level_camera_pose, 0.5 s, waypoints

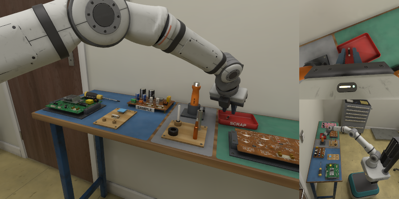R 312 249 605, 40 79 47, 76 1 -65, 22. Base. Camera 294, 1 33 94, 100 -2 0
R578562401540579547576501435022 B500500500

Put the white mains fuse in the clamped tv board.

R557544388548573548557516419022
